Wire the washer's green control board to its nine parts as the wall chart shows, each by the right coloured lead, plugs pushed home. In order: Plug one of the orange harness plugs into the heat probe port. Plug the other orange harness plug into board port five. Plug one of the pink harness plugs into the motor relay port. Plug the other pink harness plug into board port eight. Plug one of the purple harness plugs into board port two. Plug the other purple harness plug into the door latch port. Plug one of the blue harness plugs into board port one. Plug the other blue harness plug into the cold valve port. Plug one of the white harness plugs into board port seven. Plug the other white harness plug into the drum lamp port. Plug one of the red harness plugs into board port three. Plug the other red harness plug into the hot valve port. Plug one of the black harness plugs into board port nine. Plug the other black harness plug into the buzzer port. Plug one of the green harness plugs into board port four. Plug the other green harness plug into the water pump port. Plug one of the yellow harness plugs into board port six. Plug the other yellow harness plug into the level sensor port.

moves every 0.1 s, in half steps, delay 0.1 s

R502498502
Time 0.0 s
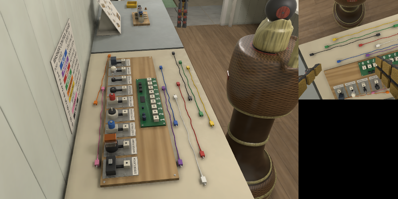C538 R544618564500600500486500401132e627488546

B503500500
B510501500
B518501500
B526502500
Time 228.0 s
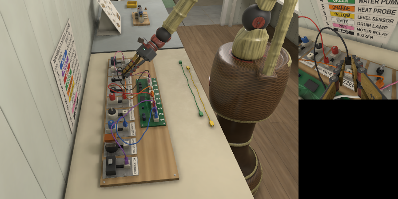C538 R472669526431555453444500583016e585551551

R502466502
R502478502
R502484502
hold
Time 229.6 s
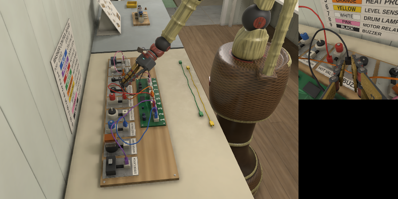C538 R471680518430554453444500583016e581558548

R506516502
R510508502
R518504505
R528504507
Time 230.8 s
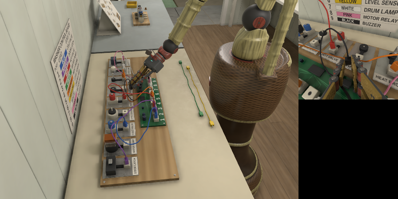C538 R481685523430554453444499583016e583558550

R506500508
R504496506
R502486504
R500476502
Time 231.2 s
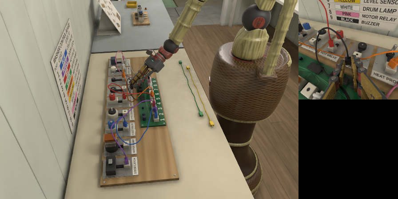C538 R482686525430554453444499583016e583558551

R496468502
R490466504
R480470505
R474476507
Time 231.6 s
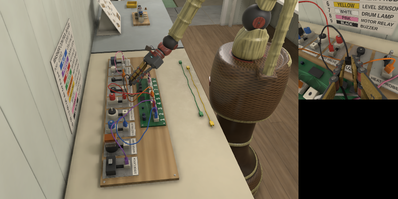C538 R480680525430554454444499583016e585555551

R470484509
R472490507
R478494505
R484494506
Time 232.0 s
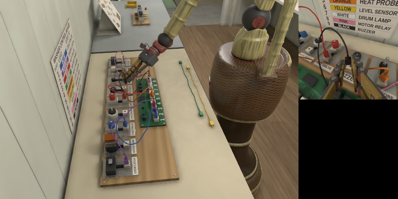C538 R473678526430554453444500583016e582554551

hold
hold
hold
R502498502498500500500
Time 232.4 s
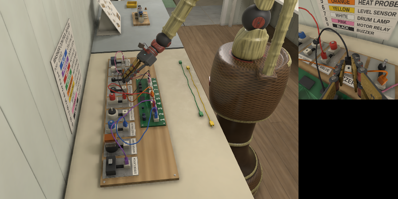C538 R472678527430554453444500583016e580555552

R500504502496500498500
R498508502496500496500
R498508502496500498500
R500506502496500498500
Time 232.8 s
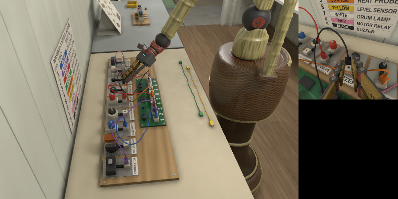C538 R471679527431554452444502583016e579555552

R504508502
R504508502
R504508500
R502508500
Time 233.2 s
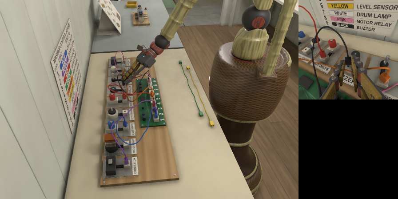C538 R471682527432554451444504583016e577557553

R502508500
R504506502
R504508502
R504512502
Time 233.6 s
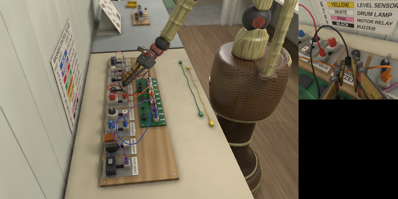C538 R471683527431554451444504583016e576559553

R504514502
R506516500
R506518500
R506518500
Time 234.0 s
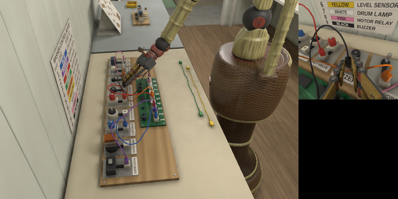C538 R471684527431553451444504583016e575560553

hold
R504508500
R504504500
R502498502
R502496502
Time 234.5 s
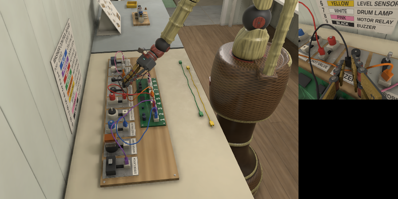C538 R471685527431553451444504583016e575560553

hold
hold
R502496502500500500511
hold
hold
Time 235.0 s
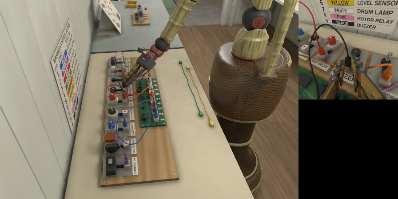C538 R471685527432554451444504583016e575560553

hold
hold
hold
hold
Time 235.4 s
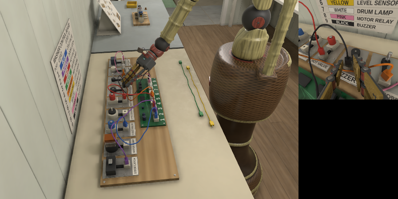C538 R471685527432554451444504583027e575560553

hold
R512486508
R522470515
R533442521504496504500
R541418525510490508500
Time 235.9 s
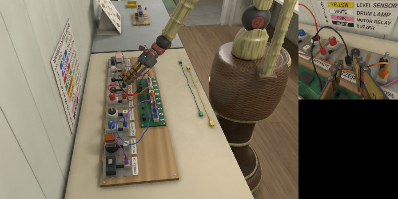C538 R474681529432554451444503583027e578557553

R541396521516482512500
R540384513520476517500
R538380505525468521500
R540386499531462525500
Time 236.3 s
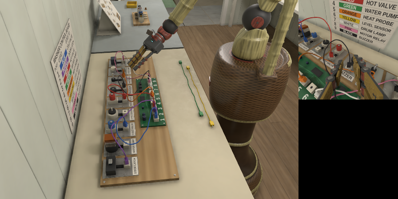C538 R482662532432553450436490576027e592543554

R544398491537456529500
R549410481541452533500
R553426476543448537500
R555444472543446539500
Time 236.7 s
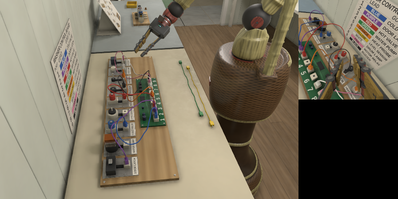C538 R491641530436553444423457547027e608531551

R557460468543444539500
R557472466545444539500
R559482462543442541500
R561488460543440541500
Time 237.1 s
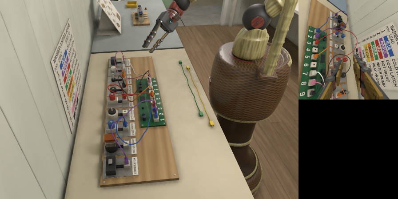C538 R503632524443555439431428499027e622530547

R563496460541440541500
R561500460541440541500
R563506458539440539500
R563508458537440539500
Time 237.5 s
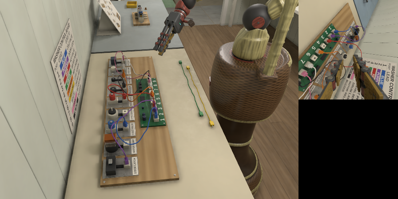C538 R515631515453559434466419452027e632532545

R565514458535438539500
R567520456535436539500
R567522456533436539500
R567526456529436537500
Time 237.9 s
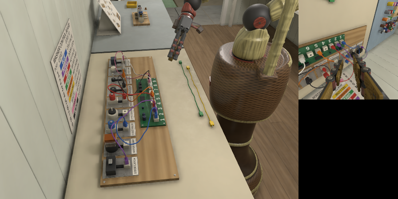C538 R530635504466566432523436427027e641535544

R567528456527434535500
R567534456525434533500
R567540458523434533500
R565546458521432533500
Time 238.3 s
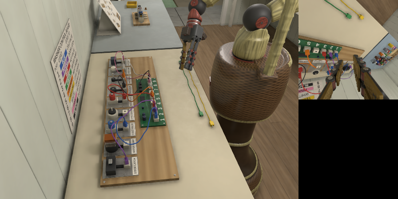C538 R544643494481572434570463439027e646538546

R563554460519432531500
R561564462515434526500
R553580468513438522500
R545592473509442520500
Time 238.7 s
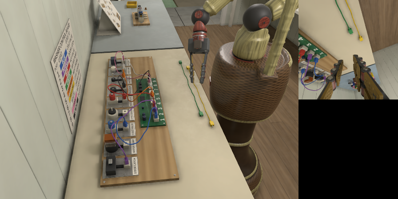C538 R557656486496579438597488478027e643541548

R533598481506452516500
R522594489504466512500
R514580496502480508500
R508564502502488504500
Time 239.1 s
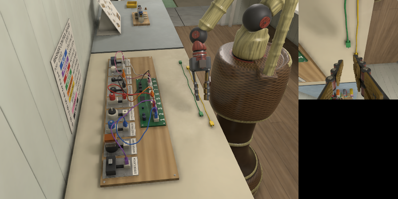C538 R563677481507582443599499510027e624540543

R504544504
R502526502
R502510502
hold
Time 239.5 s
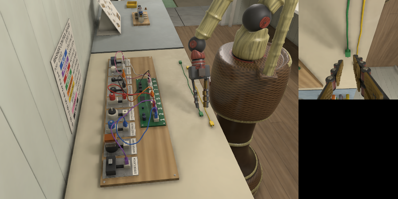C538 R563686481508582444599499514027e612542539

hold
hold
hold
hold
R500502500
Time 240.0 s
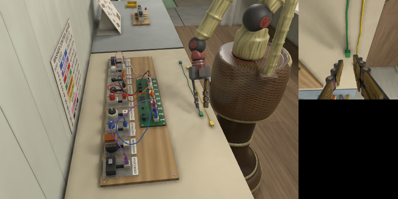C538 R564686482508582444599500514027e612542539

R500508500
R500516500500502502500
R500522500500504502500
R500522500
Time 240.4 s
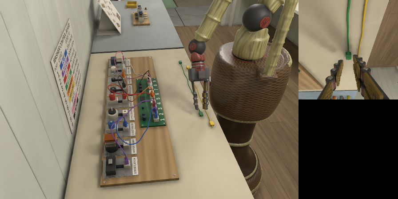C538 R563689481507582443599500513027e610543538

R500518500498502500500
R500512500
R502506502
hold
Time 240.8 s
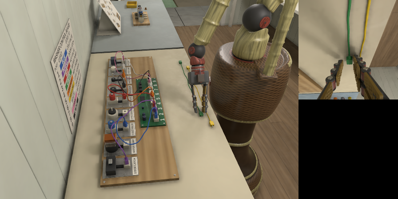C538 R562693481507582443599500511027e605545537

hold
R504498502500500500473e492500496
Re492498496
hold
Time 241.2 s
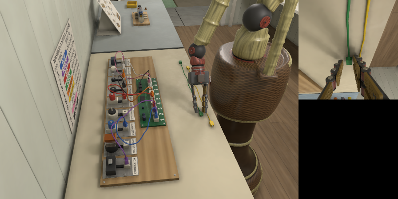C538 R563693481506582443599500511027e604545536

hold
hold
hold
hold
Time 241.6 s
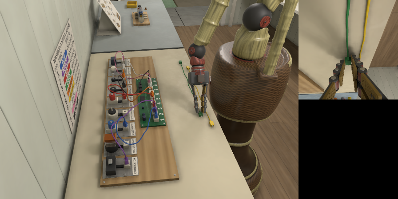C538 R563693481507582443599500511016e604544536

hold
hold
hold
R502482502
R500462504502496500500
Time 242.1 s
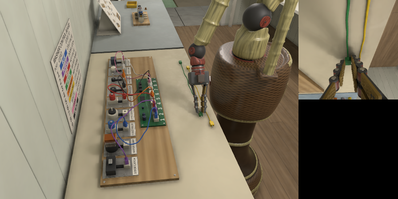C538 R563693481507582443599500511016e604544536

R500438510510486500500
R499424518518476501500
R495430524528466501500
R489446528538460501500
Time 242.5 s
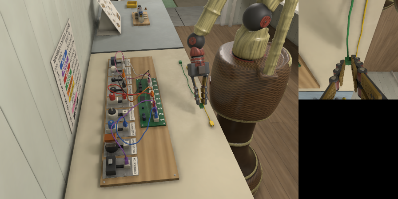C538 R563680484511587451597500523016e607534537

R483460530544460505500
R481470527548464511500
R479478525548466517500
R475480523547468521500
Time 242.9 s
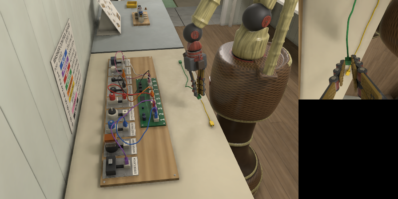C538 R559673489515598485588494547016e604523532

R471482521545468525500
R467486519545470529500
R466490515541470533500
R462490513539468537500
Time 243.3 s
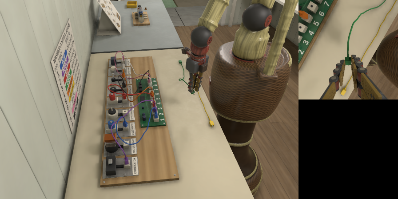C538 R552670494496598519577491564016e604521524

R458490513535468539500
R454492511531466541500
R452496509525462541500
R448496502521458541500e509532482
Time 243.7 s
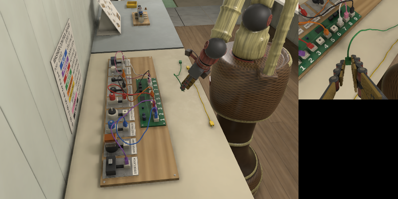C538 R543669496464586537562492578016e607525519

R444496500517456541500
R442498498511454536500
R438500494505448532500
R438504494503446528500
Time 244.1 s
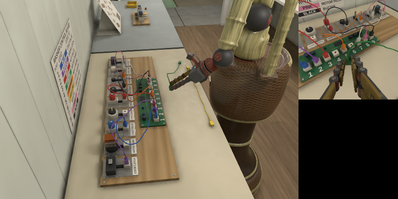C538 R530669496432568528535496594016e609532518

R440510494499448522500e495534532
R444514494498452514500e479522523
R452520495498460506500e471518517
R460522497498468504500
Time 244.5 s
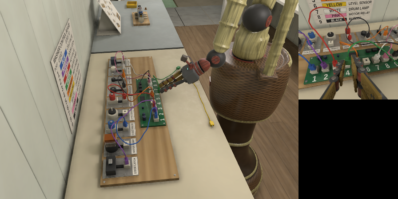C538 R517672494419558501500499600016e608538524

R474520499498480502500e474520503
R488514502498490500500e472512493
R496506502e482506491
Re492506496
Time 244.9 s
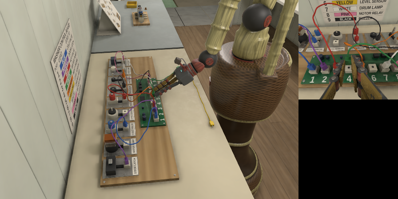C538 R512677493419558490488500599016e603542526

R502496502
hold
hold
R500502502
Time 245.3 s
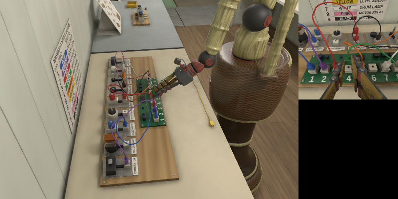C538 R511677494419558490488500599016e602542526

R500506502498500502500
R500508502
R500506500498500500500
R502508502
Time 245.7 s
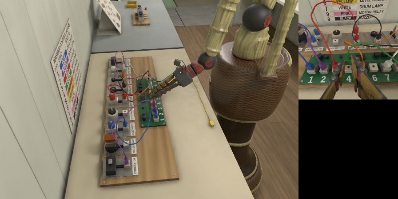C538 R511679494419557490488501599016e602543525

R504508502498500500500
R502508502
R502506500
R502508502
